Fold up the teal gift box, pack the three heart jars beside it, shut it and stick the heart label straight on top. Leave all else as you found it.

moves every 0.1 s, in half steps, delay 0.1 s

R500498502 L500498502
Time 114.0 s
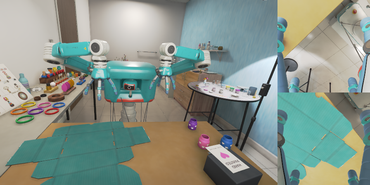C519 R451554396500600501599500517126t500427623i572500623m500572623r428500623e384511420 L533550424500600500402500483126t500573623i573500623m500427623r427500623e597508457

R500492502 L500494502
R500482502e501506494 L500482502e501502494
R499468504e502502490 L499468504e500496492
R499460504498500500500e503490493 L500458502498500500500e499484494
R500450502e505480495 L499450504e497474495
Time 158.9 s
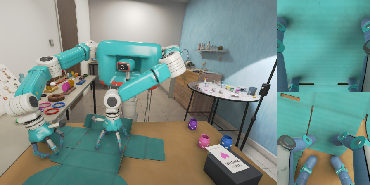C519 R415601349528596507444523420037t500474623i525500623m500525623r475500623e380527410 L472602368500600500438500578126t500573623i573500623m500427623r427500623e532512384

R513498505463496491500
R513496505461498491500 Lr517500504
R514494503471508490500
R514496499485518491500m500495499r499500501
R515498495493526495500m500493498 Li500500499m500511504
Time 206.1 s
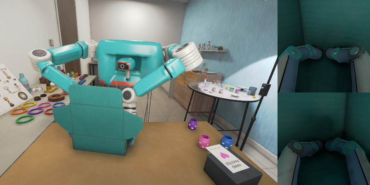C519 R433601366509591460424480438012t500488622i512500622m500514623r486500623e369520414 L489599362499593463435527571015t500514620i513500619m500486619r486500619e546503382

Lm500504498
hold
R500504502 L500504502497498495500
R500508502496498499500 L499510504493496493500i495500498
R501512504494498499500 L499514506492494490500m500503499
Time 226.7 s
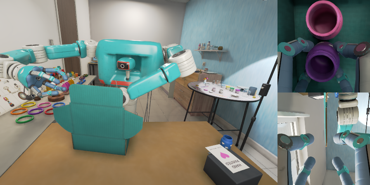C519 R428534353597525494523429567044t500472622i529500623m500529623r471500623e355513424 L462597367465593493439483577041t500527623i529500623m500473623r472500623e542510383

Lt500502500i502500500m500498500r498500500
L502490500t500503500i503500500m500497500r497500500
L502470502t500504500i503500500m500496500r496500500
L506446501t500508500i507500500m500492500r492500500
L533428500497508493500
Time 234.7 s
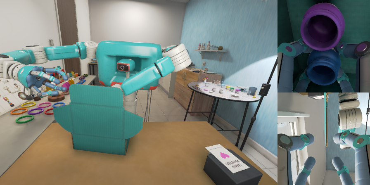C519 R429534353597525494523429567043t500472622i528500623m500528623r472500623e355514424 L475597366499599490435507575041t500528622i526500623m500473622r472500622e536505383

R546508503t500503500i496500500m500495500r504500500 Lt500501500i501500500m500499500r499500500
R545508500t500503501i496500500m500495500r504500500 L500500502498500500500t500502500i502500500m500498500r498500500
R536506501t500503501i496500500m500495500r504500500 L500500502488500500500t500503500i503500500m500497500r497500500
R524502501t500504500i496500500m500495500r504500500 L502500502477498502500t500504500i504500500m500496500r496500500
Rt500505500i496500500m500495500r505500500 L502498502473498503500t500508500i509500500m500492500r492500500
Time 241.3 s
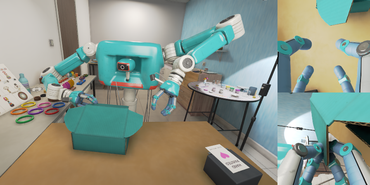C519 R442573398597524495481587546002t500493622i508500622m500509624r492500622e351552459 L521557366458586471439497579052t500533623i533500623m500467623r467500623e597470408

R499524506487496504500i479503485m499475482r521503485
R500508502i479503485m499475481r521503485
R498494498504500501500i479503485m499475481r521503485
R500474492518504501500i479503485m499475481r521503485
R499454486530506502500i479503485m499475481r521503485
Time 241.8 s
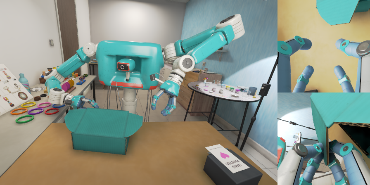C519 R442576399597524495480590538002t500493622i508500622m500509624r492500622e352554461 L521557366458586471439497579052t500533623i533500623m500467623r467500623e597470408

R499444482536508501500i479503485m499475481r521503485
R499442482541510500500t500510494i479503485m499475481r521503485
R500444478539510499500i479503485m499474481r521503486
R499446471536508501500i479503485m499474481r521503486
R500448467536508501500i479503485m499474481r521504486
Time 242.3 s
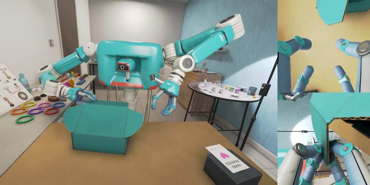C519 R442562393597524495486571569002t500493622i509500622m500508624r492500622e347543452 L521557366458586471439497579052t500533623i533500623m500467623r467500623e597470408

R500450467535508500500i479504485m499474481r521504486
R500466480524506501500i478504485m499474481r521504486
R501484494i478504485m499474481r521504486
Ri478504484r521504485
Ri478504484m499474480r521504485
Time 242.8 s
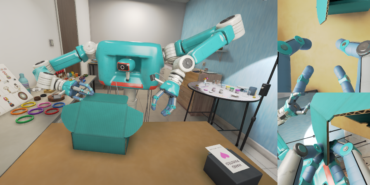C519 R442554387597524496490555583002t500493622i509500623m500508624r492500622e347538447 L521557366458586471439497579052t500533623i533500623m500467623r467500623e597470408

Rt500508495i481502487m499477484r518502488 L500496502t500497500i498500500m500502500r503500500
Rt500504498i492502495m500490494r508502495 L478494508494502501500t500496499i496500499m500504499r505500499
Rt500499500i501500500m500501500r499500500 L452490515484502501500t500498500i499500500m500501500r502500500
Rt500498500i502500500m500502500r498500500 L435488518480502500500t500496499i496500499m500505499r505500499
Rt500497500i503500500m500503500r497500500 L434486518480502500500t500491497i488500497m500512497r512500496
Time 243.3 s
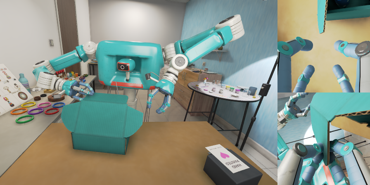C519 R442554387597525496490556582005t500492622i511500623m500510624r491500622e347537447 L512555368457583464440504580046t500529623i530500622m500470623r470500623e594472404

R494496501t500496500i503500499m500503499r496500500 L455490512486500501500t500499500i500500501m500500501r501500500
R484494501t500488501i510500500m500512499r489500501 L483494505t500503501i502500501m500498501r497500501
R471490503t500479500i518500500m500519499r482500501
R461488503t500484501i515500501m500516500 Li502500501
R457488502493500503500t500491500m500509500
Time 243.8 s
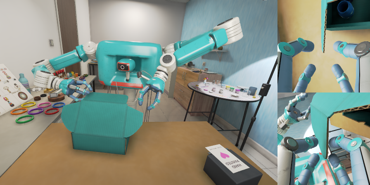C519 R436552387597525496489556582040t500473623i525500623m500526623r475500623e345536450 L506554370457580459440509579043t500529623i529500623m500472623r472500623e591475400

R460488498482500507500t500498500
R472492497467498514500
R481498494449496521500
R485500491440494527500
R488500490439492531500
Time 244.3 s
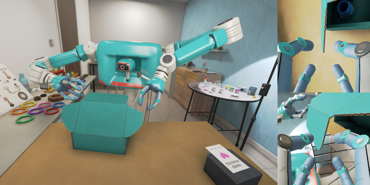C519 R428552386592537487477578558045t500471623i529500623m500529623r471500623e341531454 L506554370457580459440509579044t500529623i529500623m500472623r471500623e591475401

R488498490441488532500
R488500490443486534500e490470500
R487500492445486534500
R487500492446484537500
R488500490450480539500
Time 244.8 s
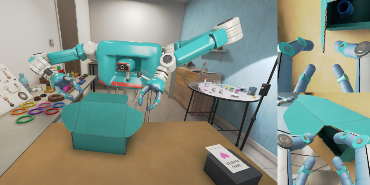C519 R424553382579555474445583508045t500471623i529500623m500529623r471500623e339524454 L506554370457580459440509579044t500529623i529500623m500472623r471500623e591475401

R488498490452478540500
R488500490452476540500
R487502492453476542500
R489500492457474545500
R490500490459472545500
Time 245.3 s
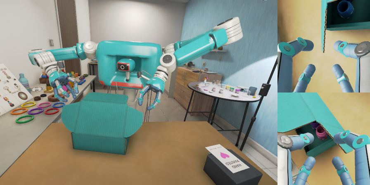C519 R421554379562570463422549462045t500471623i529500623m500529623r471500623e339519451 L506554370457580459440509579044t500529623i529500623m500472623r471500623e591475401

R488500490463470546500
R487500492464470548500
R489500492466468549500
R490502490471468547500
R491500492482478533500
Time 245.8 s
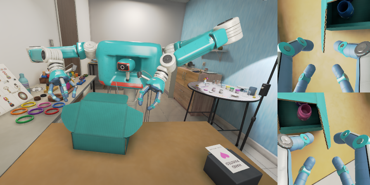C519 R417555376540579455428497431045t500471623i529500623m500529623r471500623e340515446 L506554370457580459440509579044t500529623i529500623m500472623r471500623e591475401

hold
R500496502500498502500
hold
hold
R507510495t500502500i497500500m500497500r503500500 L493510495502502500500t500498500i497500500m500502500r502500500
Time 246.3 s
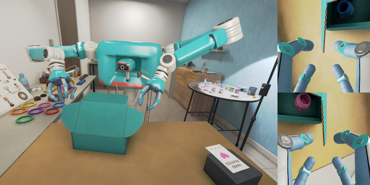C519 R416555375538581454431491428045t500471623i529500623m500529623r471500623e341514445 L506554370457580459440509579044t500529623i529500623m500472623r471500623e591475401

R510524488500502500500t500505500i494500500m500494500r505500500 L486522487t500496500i494500500m500504500r504500500
R514530482t500505500r505500500 L483528484t500496500
R516528483t500505500i494500500m500494500r505500500 L483528484t500496500i494500499m500504500r504500500
R515526485t500505500i494500500m500494500r505500500 L484526487t500496500i494500499m500504500r504500500e477520479
R513524486t500505500i494500500m500494500r505500500 L486524489t500496500i495500500m500504500r504500500e479516482
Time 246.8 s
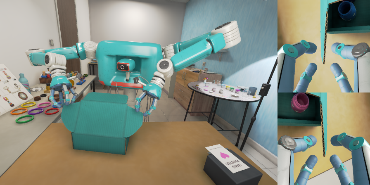C519 R420563371537581454431491429030t500478623i522500624m500522624r477500623e344520441 L502562366456580460441508580033t500523623i522500623m500476623r476500623e586480395

R507514493t500505500i494500500m500494500r505500500 L491514494t500496500i496500500m500504500r504500500
R502504498t500505500i494500500m500494500r505500500 Lt500496500i496500500m500504500r504500500
Rt500505500i494500500m500494500r505500500 Lt500496500i495500500m500504500r504500500
Rt500505500i494500500m500494500r505500500 Lt500496500i495500500m500504500r504500500
Rt500505500i494500499m500494499r506500500 Lt500496500i495500500m500504500r504500500
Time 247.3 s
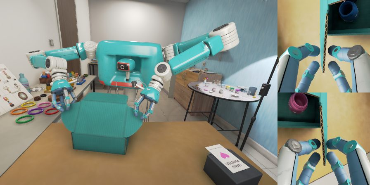C519 R421565370537581454431491429014t500486623i513500624m500513624r484500623e345522440 L501564365456580460441508580021t500517623i516500623m500482623r482500623e585481394

Rt500505500i493500499m500493499r506500500 Lt500496500i495500500m500505500r505500500
Rt500505500i494500500m500494500r506500500 Lt500496500i495500500m500505500r505500500
R500496502502502498500t500502500i494500500m500498500r506500500 L500496500502498500500t500496500i495500500m500505500r505500500
R502496502507508495500t500502499i497500499m500497499r503500499 L500498502507492503500t500496500i495500500m500505500r505500500
R502498502512516490500t500506497i492500495m500491495r508500496 L499498504513484508500t500495500i494500500m500505500r505500500
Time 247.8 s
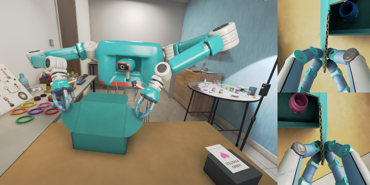C519 R421565370537581455429494430007t500489624i508500625m500510624r490500625e345522440 L501564365456581461439505579009t500511623i509500624m500488623r488500623e584481394

R503498505523530484500t500510494i487500491m500485491r513500492 L497498504524470515500t500501500i499500499m500505500r505500500
R505496505533542478500t500512493i484500489m500482489r515500490 L497498506535458519500i500500499m500500499r506500500
R509494504537548476500t500511494i485500491 L493496507541452520500t500497499i495500498m500504498r503500499
R513494505539550477500m500483490r513500492 L489494506541450518500t500492497i489500495m500510495r507500495e491500496
R517492505539550477500i487500492 L484494507540450516500t500490495i485500492m500515492r511500492e487498493
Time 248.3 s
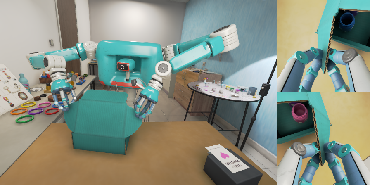C519 R422565371537586464410524464005t500490623i507500623m500509624r491500623e348524436 L499564366457585470416474547007t500510623i508500624m500489624r492500624e585483394

R519492506537552478500 L482492509538448515500t500490495i485500492m500516492r512500492
R525494509534554480500 L479494512535448517500t500489495i484500491m500516491r514500492
R528498513532554480500 L477498516534446517500t500489494i483500490r515500491
R530500514528556479500 L474502519532444516500
R532502514528558479500 L470504519529442518500
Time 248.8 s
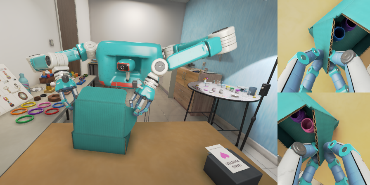C519 R428564373538588470413544521005t500490624i508500623m500508624r490500624e352527432 L494563368458587476412454490006t500510624i508500624m500491623r491500624e582486391

R534504513528558479500 L468506516529442518500e478520486
R533504510526556479500 L469506514529446518500e480522486
R527508509520548481500 L473510515522454514500e486530487
R522512512511536484500 L479514516512464512500e488532490
R514522521496518491500 L490524522496480509500
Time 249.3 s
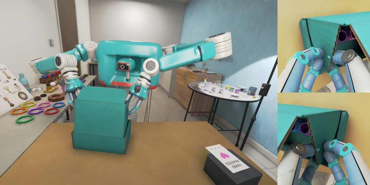C519 R435565375537587468440549564006t500489624i509500624m500509624r490500624e356533430 L487564372459587473433451445007t500511624i510500625m500490624r490500624e577492388

R505530527482502497500 L499532528482496507500
R499534528474494499500 L505536527475508503500
R498532524473490501500t500512493i483500491r516500490 L506534523473510501500
R497520516484492501500 L503522515484508501500i481501489m501515491r517501489
hold
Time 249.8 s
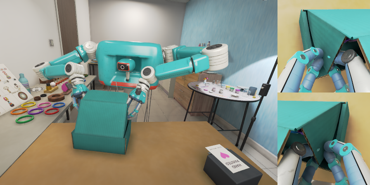C519 R435573381535580452438558552006t500489624i509500624m500509624r490500624e353540439 L488572377458580458432441456007t500511624i510500625m500491623r490500624e577503387

L500500502499502504500i481501489m501514492r517501489
L500500502
Li480501489m501514492r517501489
Li480501489m501514492r517501489
Li480501489m501514492r517501489
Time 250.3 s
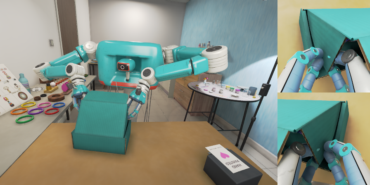C519 R435573381535580452438558552006t500489624i509500624m500509624r490500624e353540439 L488572377458580457433440456007t500511624i510500625m500491623r490500624e577503387

Li480501489m502514493r517501489
Rt500507496i490500494m501490494r510500494 Lt500492496i488501494m501508496r511501494
Rt500501499i498500499m500498499r502500499 L500500502t500499499i498500499m500502499r502500499
Rt500499500i501500500m500501500r499500500 L501500504t500501500i501500500m500499500r499500500
Rt500498500i503500500m500503500r498500500 Lt500502500i503500500m500497500r497500500
R501498506t500497500i504500500m500504500r497500499 L500500508502502502500t500503500i504500500m500496500r497500500
R500498520502500498500t500494500i508500500m500508500r494500499 L503498519504502501500t500505499i508500499m500494499r493500499
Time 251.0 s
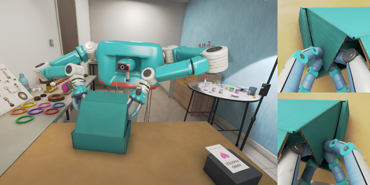C519 R435573381536580453438559552012t500486624i512500624m500511624r487500624e353540440 L488573378457580458433440456013t500514624i512500625m500488624r488500624e578504388

R502498535506500499500t500489499i511500500m500514499r490500499e490494508 L504498531506502501500t500511499i512500499m500488500r489500499
R500500545508500500500t500493500m500513499 L504498542506500501500t500507499i509500499m500487499r491500499e500502500
R497500548508500500500t500497500m500507500r495500500 L508500546508500500500i505500499m500494500r495500500e498500500
R493502550510500500500i502500500m500501500 L511500547511500496500r498500500
R484498544517502505500 L523500541516498491500
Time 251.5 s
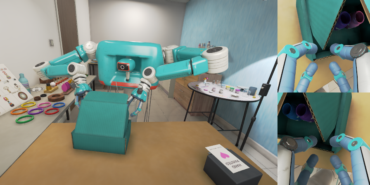C519 R434574392537583458438555556033t500477624i522500624m500524623r478500623e350539443 L490573389457583464432444452032t500522623i522500623m500477623r478500623e578504388

R463494534532506514500m500498500 L541496530528494483500m500501500
R443492520541506518500 L558492515539494479500
R430490503542504516500 L570488497541496479500e540436526
R438488496533502510500 L563488491533498486500e542444526
R466490498518500503500 L534492494
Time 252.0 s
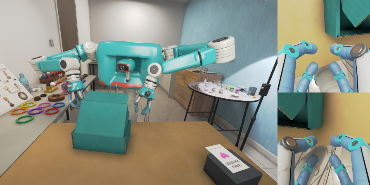C519 R420572397525596486436527572031t500478624i522500624m500522623r478500623e346528442 L505572392472595489428472437031t500522623i522500623m500478623r478500623e586491392

R490496500506500501500
R499502504 Li499500500
hold
R503484496500500502500t500494500i506500500m500506500r494500500 L501498484502500502500
R509454485501500504500t500486500i515500500m500515500r485500500 L501504439506500511500
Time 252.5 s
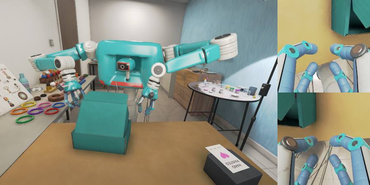C519 R419571397524596489436524573033t500476624i523500624m500523623r477500623e346527441 L506572390472596492428473436031t500522623i522500623m500478623r478500623e587490393

R513426476503500507500t500479500i522500500m500522500r478500500 L501506398507500518500
R515414476506500509500t500475499i526500499m500526500r474500499 L496502383507502518500
R518414481506502511500t500476499i525500499m500525500r475500499 L481498384505502515500
R530422479504502511500 L462498391504502513500
R547434476504500511500r490500500 L448504399502500511500
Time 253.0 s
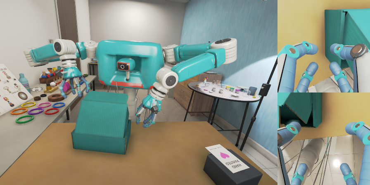C519 R424551391516598493435516574099t500443623i556500623m500556624r445500623e353516427 L501573361459591497431467435031t500522623i522500623m500478623r478500623e584497391

R564448473506500509500e571460426 L436514407502500509500
R574460475506500509500e572450432 L428526417503500507500
R579472478504500509500e581458438 L420540430501500504500
R583484481502500509500e583466447 L414550447499500504500
R586496486504502509500e584464455 L410562469
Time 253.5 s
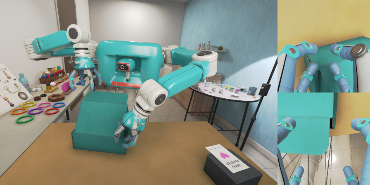C519 R443542384507600498434506575105t500441623i559500623m500559623r440500623e374505409 L481582340454589500433465435031t500522623i522500623m500478623r478500623e560512383

R586506488504502509500e589474460 L407564488500498502500
R582516485504500511500e592490466 L405562506
R568520486504500509500 L420550515
R538508493 L455522510
L489508506
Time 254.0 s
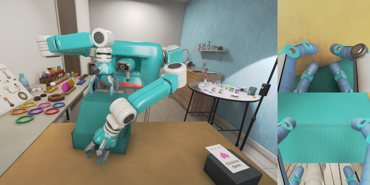C519 R461546380499600502434498575105t500441623i559500623m500559623r440500623e394502401 L460596341453588500433465434031t500522623i522500623m500478623r478500623e536524386

hold
hold
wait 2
L502494500
hold
hold
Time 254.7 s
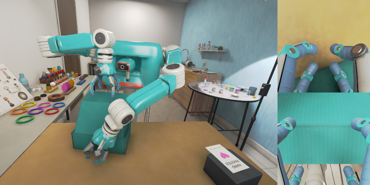C519 R461545380500600502434498575105t500441623i559500623m500559623r440500623e394502401 L460596341453588500434465434031t500522623i522500623m500478623r478500623e536523386

hold
Rt500515500i486500501m500503501r497500501
Rm500513497r487500497
Ri487500500m500514496r486500496
Rm500513496r487500496
Rm500509497r491500497
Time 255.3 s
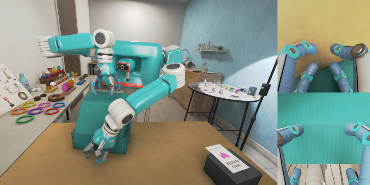C519 R461545380500600502434498575102t500455623i545500624m500570621r429500621e394502401 L460596341453588500434465434031t500522623i522500623m500478623r478500623e536523386

Rm500507498r493500498
Rm500506498r494500498
Rm500505498r494500498
Rm500505498r494500497
Rt500501500m500505498r494500497
Rm500504498
Rt500501500m500504498
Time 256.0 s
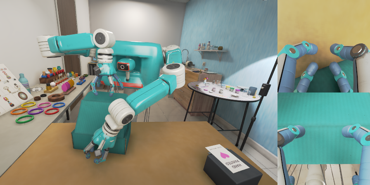C519 R461545380500600502434498575115t500456623i544500623m500585616r413500615e394502401 L460596341453588500434465434031t500522623i522500623m500478623r478500623e536523386

R500500500t500501500
R501512496498500502500 L501498506
R499526494494498501500t500501500 L500498510
R500534490486498499500m500501500 L502498513500500502500
R498536487478500500500t500501499 L502496513
R499538486469500502500
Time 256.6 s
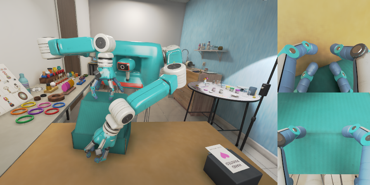C519 R461552377499600495434504575117t500457623i544500623m500588614r412500615e393505402 L460596342452588500434464434031t500522623i522500623m500478623r478500623e539523386

R499538482463500503500m500498501
R499540482469500500500r502500501
R499542482480500500500t500502499r503500502 Lm500500501
R498542479486500501500t500505498i499500500m500496502r505500503
R500542480489500502500m500494503r506500504
